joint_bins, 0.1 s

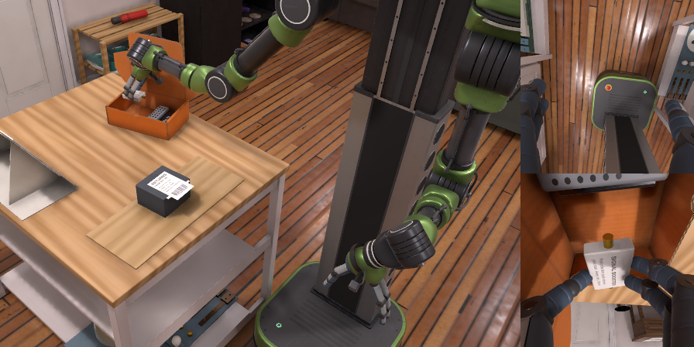R joints 86 32 62 -37 -65 -87, 81 -906 110, 12 -40 -91, 95 30 0, 37, tips 0 -25 145, 12 32 146, -12 26 146. L joints 5 -15 126 42 -105 99, 365 174 118, 5 0 -100, 4 -100 0, 126, tips 0 75 145, 12 -74 147, -12 -74 147. Torso joints 668. Base. Camera 1098 394 1051, -64 -45 -63, -61 79 6

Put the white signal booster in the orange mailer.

128 130 115 124 136 136 45 128 128 128 128 128 128 128 128 128 128 128 128 128 128 128 255 128 128 128 128 128 128 128 128 128 128 128 128 128
